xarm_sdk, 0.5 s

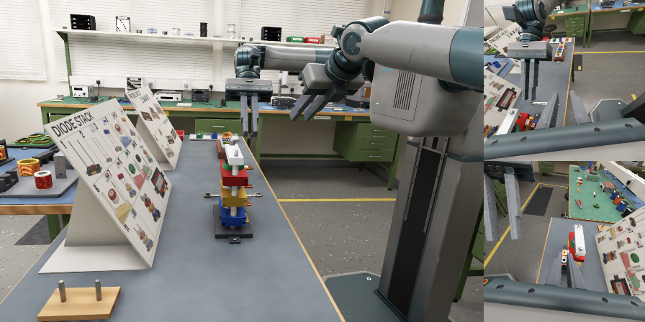R 597 66 209, 13 74 -66, 98 -18 0, 12. L 476 100 256, 8 -76 -64, -99 -10 0, 29. Camera 820 830 365, -25 -93 -29, -97 24 5
right.set_servo_cartesian([597.4, 66.3, 208.6, -179.7, -48.4, 79.3])
right.set_gripper_position(80)
left.set_servo_cartesian([476.4, 100.5, 255.6, 179.7, -50.1, -83.9])
left.set_gripper_position(193)

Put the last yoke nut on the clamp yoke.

right.set_servo_cartesian([652.6, 178.0, 251.0, -179.9, -48.7, 82.0])
right.set_gripper_position(0)
left.set_servo_cartesian([476.3, 100.6, 255.8, 179.7, -50.1, -83.9])
